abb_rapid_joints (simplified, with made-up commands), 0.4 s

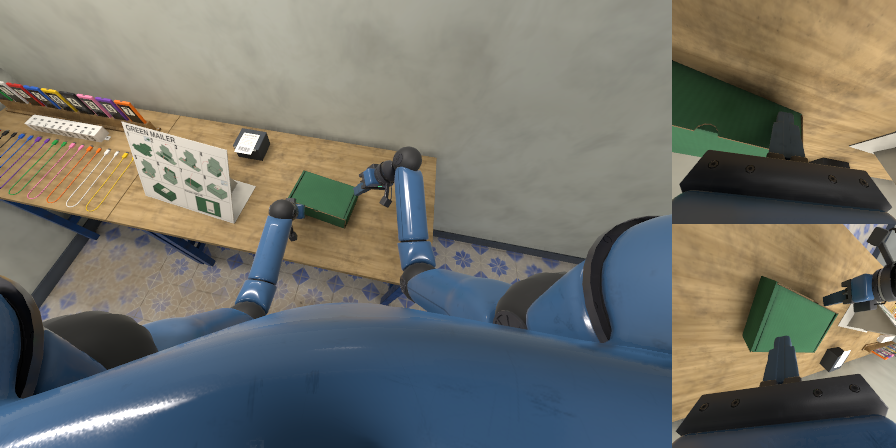R joints 2 14 96 31 -97 -4, 555 -120 178, 18 50 -84, -20 86 47, 0. L joints -13 5 84 -4 -60 8, 567 113 48, 49 -6 -87, 12 99 0, 0. Torso joints 774. Base. Camera 92 -5 879, 44 -4 -90, -8 -100 0
T_ROB_R: MoveAbsJ [2.2,13.9,95.7,31.0,-97.5,-3.6], v10, fine, tool0;
T_ROB_R: g_MoveTo 0.0;
T_ROB_L: MoveAbsJ [-13.5,5.3,84.3,-3.9,-60.2,7.8], v10, fine, tool0;
T_ROB_L: g_MoveTo 0.0;
Set_torso [774.4];
Set_base [0.0,0.0,0.0];

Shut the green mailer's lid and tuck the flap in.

T_ROB_L: MoveAbsJ [-10.7,14.8,71.8,0.7,-56.6,-1.5], v150, fine, tool0;
Set_base [0.1,0.0,0.0];
